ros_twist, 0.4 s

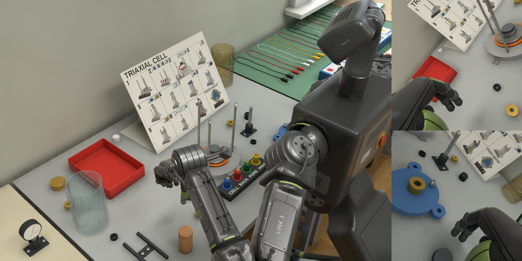R 242 -363 53, -2 0 -100, 86 51 -2, 50, tips 15 14 124, 24 80 125, 6 79 125, -10 40 66, -21 40 60. L 266 360 154, -1 0 -100, -92 38 1, 51, tips 15 -14 124, 24 -80 125, 6 -80 125, -10 -41 66, -22 -39 59. Base. Camera -288 909 965, 53 -59 -62, -74 -67 1

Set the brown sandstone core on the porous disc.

right_twist: {linear: {x: 0.000, y: 0.000, z: 0.000}, angular: {x: 0.00, y: 0.00, z: 0.00}}
right_gripper: {position: 0.051}
right_thumb: {thumb_x: 0.000, thumb_y: 0.000, thumb_z: 0.000}
right_index: {index_x: 0.000, index_y: 0.000, index_z: 0.000}
right_middle: {middle_x: 0.000, middle_y: 0.000, middle_z: 0.000}
right_ring: {ring_x: 0.000, ring_y: 0.000, ring_z: 0.000}
right_little: {little_x: 0.000, little_y: 0.000, little_z: 0.000}
left_twist: {linear: {x: -0.136, y: 0.075, z: -0.093}, angular: {x: -0.01, y: 0.00, z: -0.27}}
left_gripper: {position: 0.051}
left_thumb: {thumb_x: 0.000, thumb_y: 0.000, thumb_z: 0.000}
left_index: {index_x: 0.000, index_y: 0.000, index_z: 0.000}
left_middle: {middle_x: 0.000, middle_y: 0.000, middle_z: 0.000}
left_ring: {ring_x: 0.000, ring_y: 0.000, ring_z: 0.000}
left_little: {little_x: 0.000, little_y: 0.000, little_z: 0.000}
cmd_vel: {linear: {x: 0.000, y: 0.000}, angular: {z: 0.000}}
